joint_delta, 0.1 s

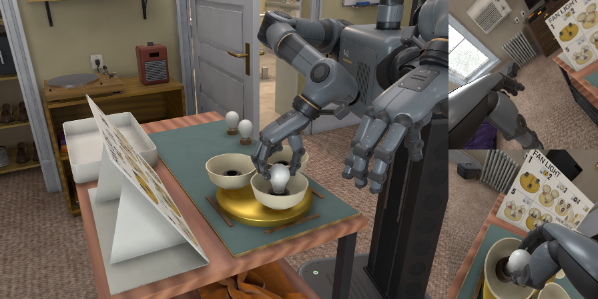R joints 110 0 -85 87 69 -86 114, 424 287 126, 0 0 -100, 100 -1 0, 40, tips 17 17 123, 26 74 125, 6 74 124, -13 42 57. L joints -24 67 65 121 75 -100 21, 351 572 277, 0 0 -100, -94 -35 1, 96, tips 17 13 122, 29 -106 123, 6 -107 125, -18 -107 121. Torso joints 574. Camera 630 1012 518, -11 -90 -41, -99 13 -3

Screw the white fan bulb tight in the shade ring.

R499503499504498503497501t500499500i500501500m500501500r500499501 L500500500501500500501500
